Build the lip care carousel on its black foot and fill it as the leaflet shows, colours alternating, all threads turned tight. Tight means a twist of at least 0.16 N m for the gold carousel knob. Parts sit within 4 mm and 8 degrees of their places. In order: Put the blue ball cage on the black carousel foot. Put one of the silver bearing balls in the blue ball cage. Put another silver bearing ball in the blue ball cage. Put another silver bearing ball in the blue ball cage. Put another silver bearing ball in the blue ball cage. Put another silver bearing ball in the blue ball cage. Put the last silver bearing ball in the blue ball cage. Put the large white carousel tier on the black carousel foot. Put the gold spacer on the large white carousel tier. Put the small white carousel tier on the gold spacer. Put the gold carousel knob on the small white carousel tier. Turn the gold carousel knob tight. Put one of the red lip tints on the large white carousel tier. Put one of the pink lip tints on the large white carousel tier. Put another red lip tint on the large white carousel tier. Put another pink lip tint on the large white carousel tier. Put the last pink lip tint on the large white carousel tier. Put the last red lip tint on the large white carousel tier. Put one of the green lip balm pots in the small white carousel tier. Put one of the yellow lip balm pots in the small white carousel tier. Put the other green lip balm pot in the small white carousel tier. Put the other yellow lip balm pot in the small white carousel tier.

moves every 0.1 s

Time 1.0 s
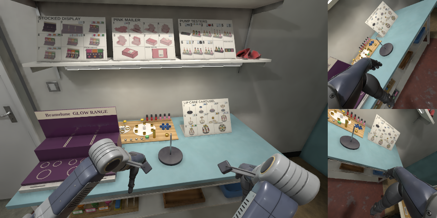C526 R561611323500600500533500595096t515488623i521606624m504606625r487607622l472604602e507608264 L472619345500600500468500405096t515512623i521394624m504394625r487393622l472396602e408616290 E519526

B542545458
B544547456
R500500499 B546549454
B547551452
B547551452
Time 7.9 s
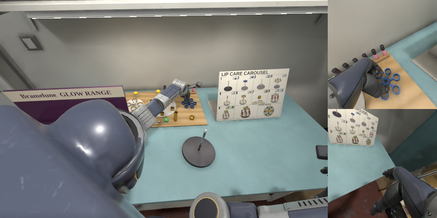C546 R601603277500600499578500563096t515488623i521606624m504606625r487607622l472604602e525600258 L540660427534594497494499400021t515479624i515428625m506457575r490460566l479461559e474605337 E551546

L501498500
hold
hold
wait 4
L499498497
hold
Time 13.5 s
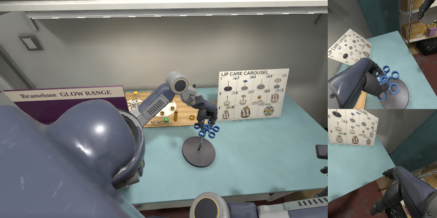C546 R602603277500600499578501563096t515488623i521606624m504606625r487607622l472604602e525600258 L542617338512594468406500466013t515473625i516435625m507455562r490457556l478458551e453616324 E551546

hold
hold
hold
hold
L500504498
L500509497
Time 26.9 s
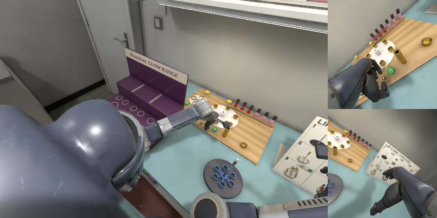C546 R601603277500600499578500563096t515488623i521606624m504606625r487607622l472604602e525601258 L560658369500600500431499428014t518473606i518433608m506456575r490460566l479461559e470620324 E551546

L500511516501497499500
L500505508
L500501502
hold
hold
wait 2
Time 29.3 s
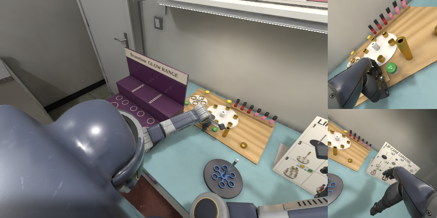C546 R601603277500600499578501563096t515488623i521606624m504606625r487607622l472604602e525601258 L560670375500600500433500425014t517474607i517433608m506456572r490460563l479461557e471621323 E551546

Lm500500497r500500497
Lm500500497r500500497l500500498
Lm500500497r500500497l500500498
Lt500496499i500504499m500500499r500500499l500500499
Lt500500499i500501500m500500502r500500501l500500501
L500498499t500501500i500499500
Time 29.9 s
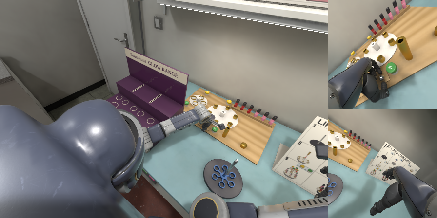C546 R601603277500600499578500563096t515488623i521606624m504606625r487607622l472604602e525601258 L560670375499600500433500426014t517474607i517433609m507456568r491461559l479461554e471621323 E551546

L500497499
Lt500501500r500500501
L500498498i500499500m500500501r500500502l501500501
Lm500500503l500500502
Lt500499500m500500503r500500502
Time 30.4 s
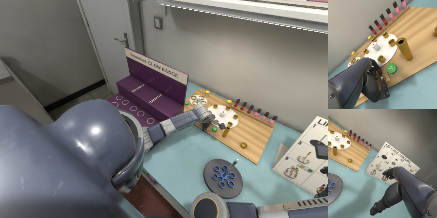C546 R601603277500600499578500563096t515488623i521606624m504606625r487607622l472604602e525601258 L561669375500600500433500425016t517475607i517432608m506456571r491461562l479461556e472620323 E551546

Li500500499m500500503r500500502l500500502
Lt500495500i501506499m500500502r499499504l500500503
Lt500495500
hold
Li500505500
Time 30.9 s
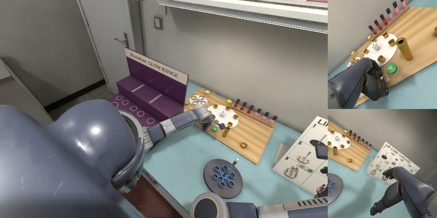C546 R601603277500600499578501563096t515488623i521606624m504606625r487607622l472604602e525601258 L561669375500600500433500425008t517470607i518438607m506456574r490460566l478461560e472620323 E551546

Lt500499500
Lt500498500i500505501
Lt500501499i500501499
Lt500498498i500503498m500500499r500500498l501500499
Lt501496497i501505496m500500497r500500497l501500497
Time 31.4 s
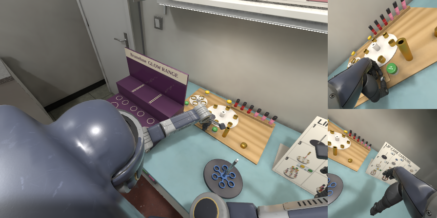C546 R601603277500600499578501563096t515488623i521606624m504606625r487607622l472604602e525601258 L561669375500600500433500425006t517469606i518440607m507456573r490460565l479461559e472620323 E551546

Lt501495498
Lt500495498i501506497m500500497r500500497l501500497
Lt500495498m500500497r500500497l501500497
Li501507497m500500497
Lm500500497r500500497l500500498
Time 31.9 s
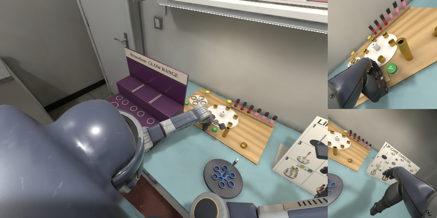C546 R601603277500600499578500563096t515488623i521606624m504606625r487607622l472604602e525601258 L561669375500600500433500425004t518468606i518440608m507456568r490460561l479461555e472620323 E551546

Lm500500497l500500498
L499495499e499496505
L499489499499500500500m500500497r500499497l500499498
L500482494498501498500
L501477484497503497500
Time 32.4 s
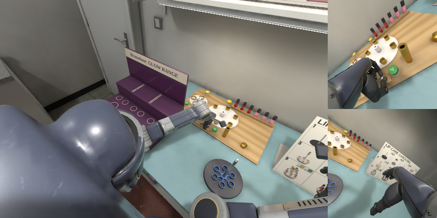C546 R601603277500600499578501563096t515488623i521606624m504606625r487607622l472604602e525601258 L561664373501600498432499426004t518468606i518440608m507456564r490459557l479460552e470619324 E551546

L502477470496505496500m500499498r500499499l500499499
L502481456495506494500
L503487445494506494500
L504492440493507494500r500498499l500499500e492515476
L505497438493507494500e493514473
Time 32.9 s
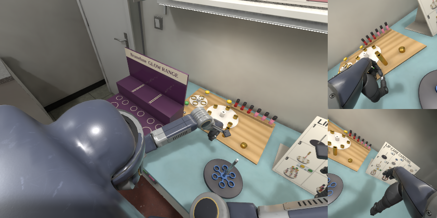C546 R601603277500600499578501563096t515488623i521606624m504606625r487607622l472604602e525600258 L563656347512598487424500435005t518468606i518440608m507455563r490458556l478458551e465626314 E551546

L505500438493507495500
L507503440493506495500
L508507445493506495500
L508509454494506496500
L507510467495504497500e501505481
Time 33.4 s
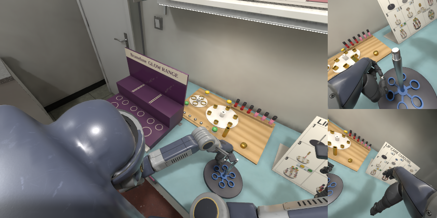C546 R601603277500600499578501563096t515488623i521606624m504606625r487607622l472604602e525601258 L567659318518595473417500444005t518468606i518440608m507455563r490457556l478458551e464634295 E551546

L505509480497502498500
L503505490
L501502495499501500500
hold
hold
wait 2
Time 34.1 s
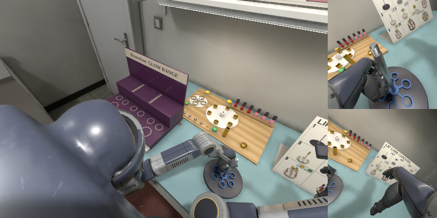C546 R602603277500600499578501563096t515488623i521606624m504606625r487607622l472604602e525601258 L568662314519594471416499445005t518468606i518440608m507455563r490457556l478458551e465634291 E551546

hold
L499504499
L498509499
L499510499
L499508499
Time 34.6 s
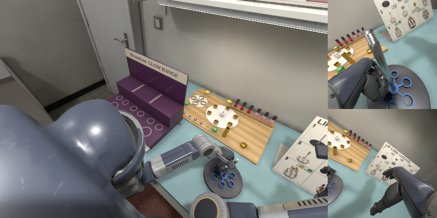C546 R602603277500600499578500563096t515488623i521606624m504606625r487607622l472604602e525601258 L568665314519594471416499445005t518468606i518440608m507455563r490457556l478458551e465635289 E551546

L499504499
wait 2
Lt500498499i501504498
Lt499500500i500501500
Lt500502500i500498500
Lt500503500i500497500
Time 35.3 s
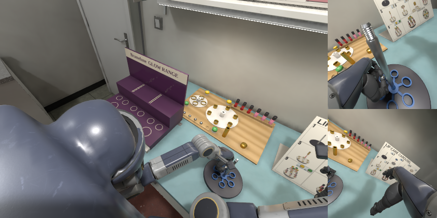C546 R602603277500600499578500563096t515488623i521606624m504606625r487607622l472604602e525601258 L568666314519594471416499445005t518468606i518440608m507455563r490457556l478458551e465635288 E551546

L499495499t500505501i499496500
L499489500501500500500t500507501i499492500m500501503r500501502l500501501
L497485505502499500500t499504500m500501507r500503503l501502505
L494485512502498501500m500501508r500502506l500501503
L491487525503497503500i500499500m500500506r500501504l501501505
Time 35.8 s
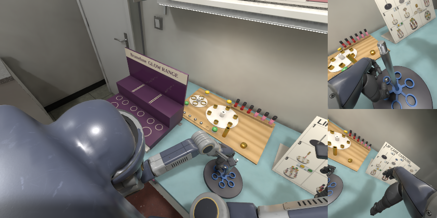C546 R602603277500600499578501563096t515488623i521606624m504606625r487607622l472604602e525601258 L567660317518595473417500444016t517475607i517431608m507457569r490459559l478460555e464634291 E551546

L488491537505495504500m500500505r500500502l500501504e496492530
L487495547506494504500r500500502
L487498553507494505500l500501502
L489500556507494505500r500500502
L489502557507494505500r500500502l501500501
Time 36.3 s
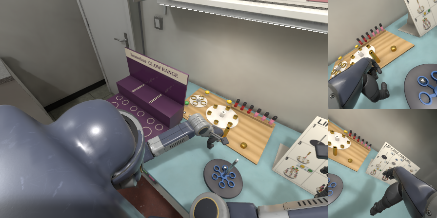C546 R602603277500600499578500563096t515488623i521606624m504606625r487607622l472604602e525601258 L560658344512598486424500435016t517475606i517431608m507457574r490460563l478461559e463629307 E551546

L489504557507494505500e501484531
L489504556507494506500r500500502
L490504553506494505500
L491503547505495504500
L493502536505496504500
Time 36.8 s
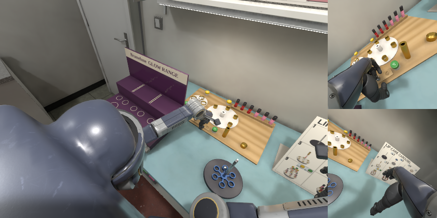C546 R601603277500600499578500563096t515488623i521606624m504606625r487607622l472604602e525601258 L555661372504600496431500428016t517475606i517431608m507457574r491460565l479461559e465621322 E551546

L495501525504497503500
L497501514
L499500505501499500500
hold
hold
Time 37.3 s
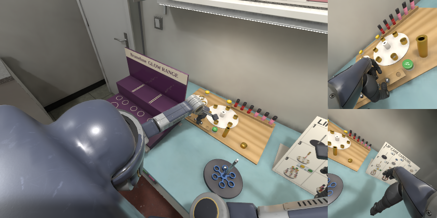C546 R601603277500600499578500563096t515488623i521606624m504606625r487607622l472604602e525601258 L553662383500600500433500425016t517475606i517431608m507457574r491460566l479461559e467619325 E551546

hold
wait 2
L499506498500500501500i500501500
L499514497
L500517497e501501499
L500515498
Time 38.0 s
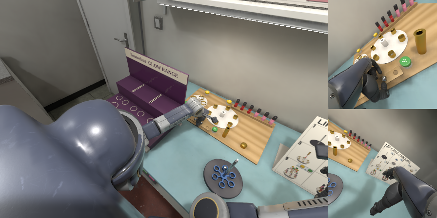C546 R601603277500600499578500563096t515488623i521606624m504606625r487607622l472604602e525601258 L553666382499600500433500425015t517475606i517432607m507457574r491460566l479461559e467619324 E551546

L499508499
L500502499
hold
hold
Lt500496500i500504500
Lt500495500i500505500
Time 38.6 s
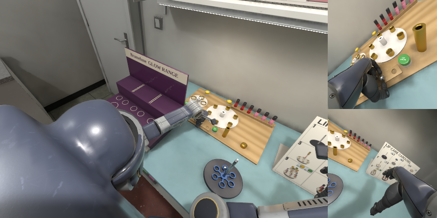C546 R601603277500600499578500563096t515488623i521606624m504606625r487607622l472604602e525601258 L553670382500600500433500425014t517474606i517433608m507457574r491460566l479461559e467620323 E551546

hold
Lt500497500i500505500
Li500505500
Lt500498500
Lt500497500i500499500
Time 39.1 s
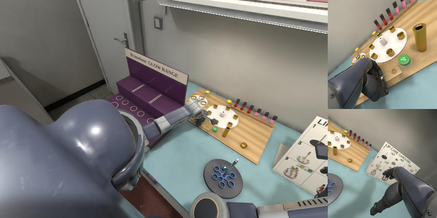C546 R601603277500600499578501563096t515488623i521606624m504606625r487607622l472604602e525601258 L553669382500600500433500425006t517469607i518439608m507457574r491460566l479461559e467620323 E551546

Lt500500499i500502499
Lt501498498i501504498m500500499r500500499l500500499
Lt501496497i501507496m500500497r500500497l500500497
L500498498i501507497l501500497
L500494497t500495498m500500497r500500497
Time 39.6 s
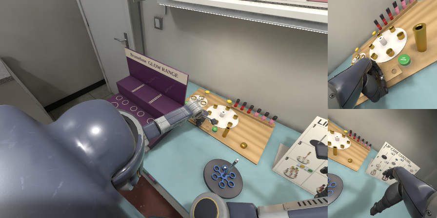C546 R601603277500600499578501563096t515488623i521606624m504606625r487607622l472604602e525601258 L553669382499600500433500425005t518468606i518440607m507457571r491460563l479461557e467620323 E551546

L500489496m500500497r499500497l501499498
L500488489500501500500m500500497l500500498
L501490479500502500500i501507497m500500497r500500497l500500498
L503491465500504500500m500500497r500499497l500500498
L503490455500505500500
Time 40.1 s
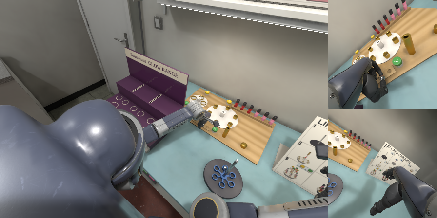C546 R601603277500600499578501563096t515488623i521606624m504606625r487607622l472604602e525601258 L553665376500600500432500427004t518467606i518440608m507456567r490460560l479461554e465622320 E551546

L503489447500506500500m500500497r500499498l500499498e493513479
L504489443500506500500e494512478
L504489441500506500500m500499498r500499498l500499498e497512477
L504490441499507500500
L504491441499507501500
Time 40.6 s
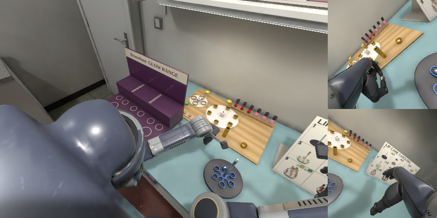C546 R602603277500600499578501563096t515488623i521606624m504606625r487607622l472604602e525600258 L555658343501600500423501436004t518467606i518440608m507456563r490458556l478459551e462630306 E551546

L504493441500507501500m500499499r499499499l500499499
L504499444500506500500e502509470
L503504451500505500500
L502509465500504500500
L501511479
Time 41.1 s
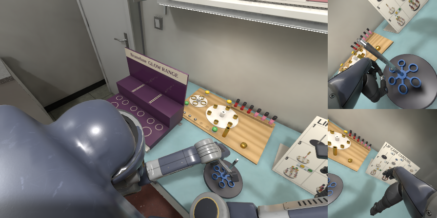C546 R602603277500600500578500563096t515488623i521606624m504606625r487607622l472604602e525601258 L558659317500600501417501444005t518467606i518440608m507455563r490457556l478458551e463635289 E551546

L500509489499501500500
L499505495
hold
hold
hold
hold
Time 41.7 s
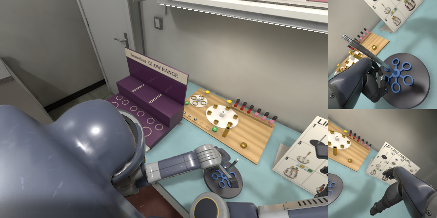C546 R602603277500600499578501563096t515488623i521606624m504606625r487607622l472604602e525601258 L558662314500600500417500445005t518467606i518440608m507455563r490457556l478458551e461634289 E551546

hold
L500504499
L500509500
L499510500
L499508499
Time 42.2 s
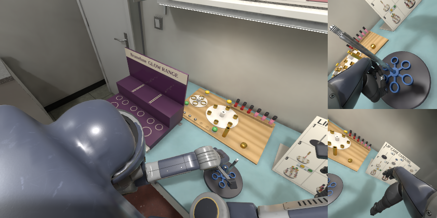C546 R602603277500600499578501563096t515488623i521606624m504606625r487607622l472604602e525601258 L558665314500600500417500445005t518467606i518440608m507455563r490457556l478458551e460634290 E551546

L499505499
hold
hold
hold
Lt500498499i501504499
L500501499500501501500t500499500i500501500
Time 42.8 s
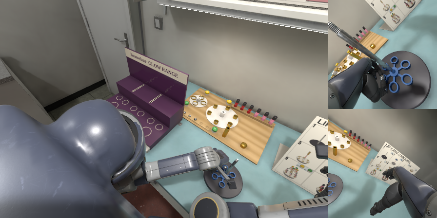C546 R602603277500600499578500563096t515488623i521606624m504606625r487607622l472604602e525601258 L558666314501600500416501445005t518468606i518440608m507455563r490457556l478458551e460634291 E551546

Lt500502500i500498500
L499500499t500503500i500497500
L499496499t500505501i499496500
L499490501501499500500t500507500i499492500m500501503r500501502l500501501
L498490507502499501500t499504500i499494500m500501506r500502506l501503503
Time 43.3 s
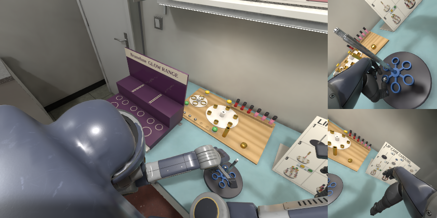C546 R602603277500600499578501563096t515488623i521606624m504606625r487607622l472604602e525600258 L558663315500600501417500445015t518474607i517434607m507455564r490458557l478459551e461634290 E551546

L496493518503500502500r500501505l500501504
L494497531506500504500m499500506r500501503l501501503
L492499544508500505500m499500506r500501505l501500506
L491499553509501506500m500501505
L491498558510500506500r500500504
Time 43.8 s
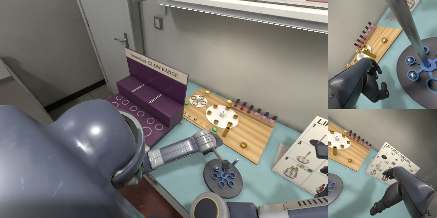C546 R602603277500600500578500563096t515488623i521606624m504606625r487607622l472604602e525601258 L554662335492599512416499445016t517475607i517431607m506456573r490460564l479461558e462632298 E551546

L491498560511500507500
L490498561511500507500e499483537
L489498561511500506500e499482534
L489499560511500506500
L490499556510500506500
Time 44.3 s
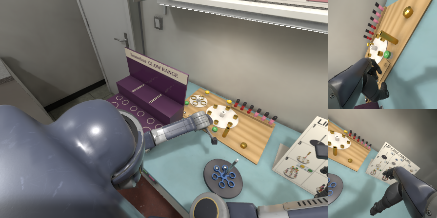C546 R601603277500600499578500563096t515488623i521606624m504606625r487607622l472604602e525601258 L548662373478592533416499445016t517475607i517431607m507457574r490460566l479460559e463624317 E551546

L492499551509500506500
L493499540508500505500
L495499528506500503500
L497499515
L498499506502500501500
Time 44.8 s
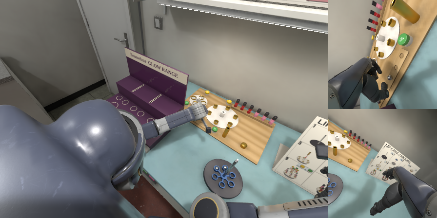C546 R601603277500600499578501563096t515488623i521606624m504606625r487607622l472604602e525601258 L545661390472587541416499445016t517475607i517431607m507457574r490460566l479460559e465618325 E551546

hold
hold
hold
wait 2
L500506498500501499500
L500513498e499501498
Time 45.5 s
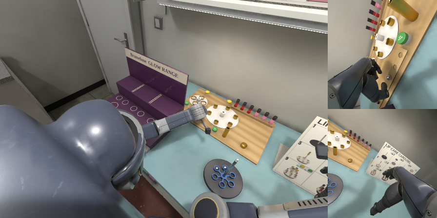C546 R601603277500600499578501563096t515488623i521606624m504606625r487607622l472604602e525601258 L545663391472586542416500446016t517475607i517431607m507457574r490460566l479460559e465618325 E551546

L499516498500500499500e500502498
L499514499
L500508498
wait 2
L500499499
Lt501496500i501504500
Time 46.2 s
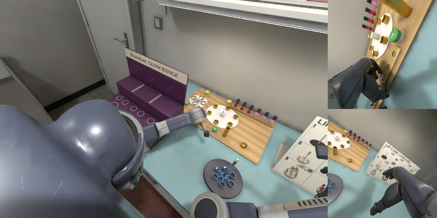C546 R601603277500600499578500563096t515488623i521606624m504606625r487607622l472604602e525600258 L545669391473587542416500446016t517475607i517431607m507457574r490460566l479460559e465619323 E551546

Lt501495500i501505500
hold
Lt500500499i500501499
Lt500500498i500503498m500500499r500500499l500500499
Lt500498498i501505497m500500497r500500497l500500497
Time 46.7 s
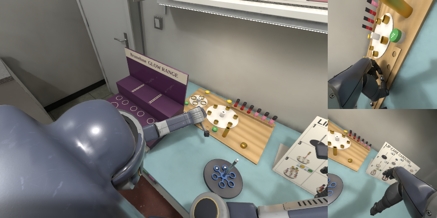C546 R601603277500600499578501563096t515488623i521606624m504606625r487607622l472604602e525601258 L545669391473587542416500445011t517472606i518434608m507457574r490460565l479460559e465619323 E551546

L499499498t500496499i501506498
Lt501495499i501505499m500500497r500500497
Li500504500m500500497r500500497l501499498
Li500503500m500500497l501499498
L500499499t500499500i500502500m500500497r500500497l501499498
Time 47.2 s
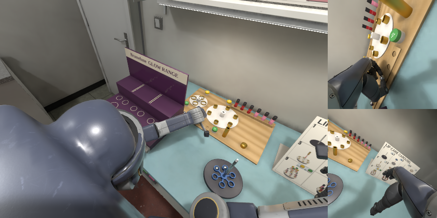C546 R601603277500600499578500563096t515488623i521606624m504606625r487607622l472604602e525601258 L545669391473587542416500445005t518468605i518439606m507457569r490460561l479460556e465619323 E551546

L500494498i500501500m500500497r500499498l500500498
L501489497499501499500m500499498
L504487492498503498500t499498500i500503499
L509487485495505497500m500499500r500499500
L515485474492507496500m500500501
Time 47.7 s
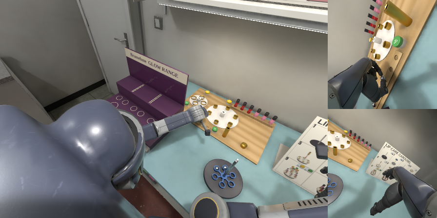C546 R601603277500600499578501563096t515488623i521606624m504606625r487607622l472604602e525601258 L547664387477589539414500449005t517468606i518439607m507456566r490459559l478460553e464619324 E551546

L521482466490509494500t500498499e500496505
L526479459489508494500l500500501e504495506
L528478455489505495500t501497499i501503499e512497505
L530479452492500497500l501500500e519499503
L531480451495495498500e526500502
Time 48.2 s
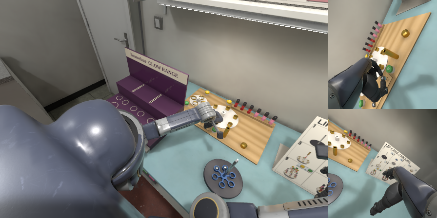C546 R602603277500600499578500563096t515488623i521606624m504606625r487607622l472604602e525601258 L562654364489596524409500458005t518468606i518440607m507456567r490458559l478460554e468618325 E551546

L533484449499492500500i500503499e534499501
L533489448503490502500e542497500
L532495446506490504500t500496498i500504498m500500499r500500499l500500499e548495497
L530500445508492505500t500495498m500499498r500499498l500499499e550494493
L524506444508496504500t500495497i501505497m500500497l500499498e545496488
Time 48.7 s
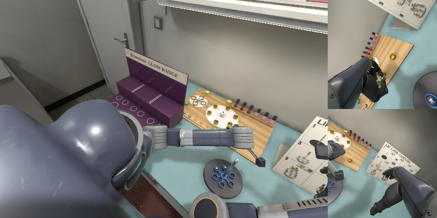C546 R601603277500600499578501563096t515488623i521606624m504606625r487607622l472604602e525601258 L577649339482595526417500445005t518468606i518440607m507456566r490458559l479460553e491616324 E551546

L516511442506501504500t500494497m500499498r500499498e535499484
L503515442504507503500i501506497m500500498e517506483
L490518445501511501500e498512485
L478517453498513499500m500500499e479517489
L471514463496514498500e466518491
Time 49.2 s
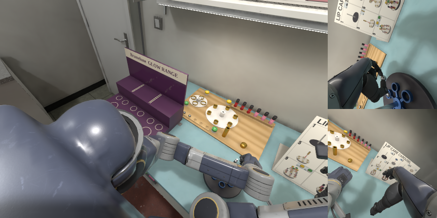C546 R601603277500600500578501563096t515488623i521606624m504606625r487607622l472604602e525601258 L579657309481592536412500453005t517467606i518440607m507455563r490457557l479459551e495621316 E551546

L473511474496512498500e465515493
L479507482496509499500e472510495
L487503490497505500500e483505497
L494501495499502500500e492501499
hold
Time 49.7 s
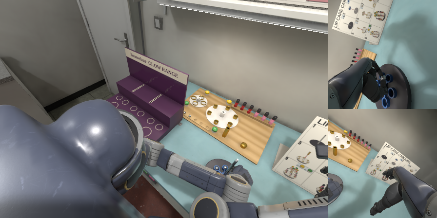C546 R602603277500600499578501563096t515488623i521606624m504606625r487607622l472604602e525601258 L569661298489594532405500469005t517467606i518440607m507455563r490457557l479459551e483626314 E551546

L499500499
hold
hold
hold
L499503500
L499508500
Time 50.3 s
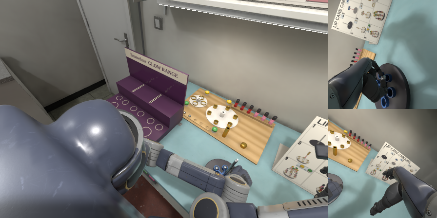C546 R601603277500600499578501563096t515488623i521606624m504606625r487607622l472604602e525601258 L568663298489594532405500469005t517467606i518440607m507455563r490457557l479459551e482626313 E551546

L499509500
L500507500
L500504499
L499502499
hold
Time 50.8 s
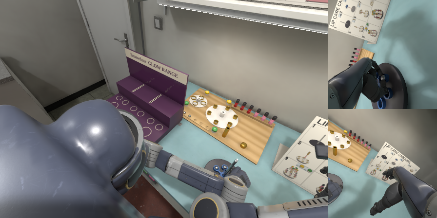C546 R601603277500600500578500563096t515488623i521606624m504606625r487607622l472604602e525601258 L569665298489594533405500469005t517467606i518440607m507455563r490457557l479459551e481626313 E551546

hold
hold
hold
hold
hold
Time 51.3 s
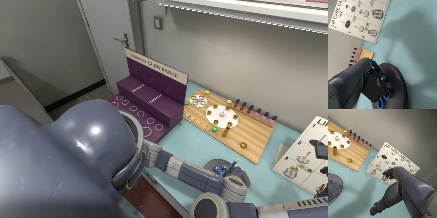C546 R601603277500600499578500563096t515488623i521606624m504606625r487607622l472604602e525601258 L569665298489594533405500469005t517467606i518440607m507455563r490457557l479459551e481627313 E551546

hold
hold
hold
Lt501496498i501504498
Lt500499500i500501500
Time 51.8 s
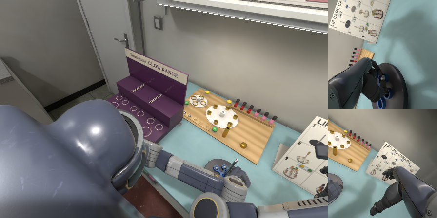C546 R601603277500600499578500563096t515488623i521606624m504606625r487607622l472604602e525601258 L569665298489594533405500469005t517467606i518440607m507455563r490457557l479459551e481627313 E551546

Lt500501500i500499500
L499500500t500503501i500497500
L499495500t500505500i500496500
L501489499t500507500i499493500m500500502r500501501l500501501
L509487500501501500500m500501506r500502504l500501504
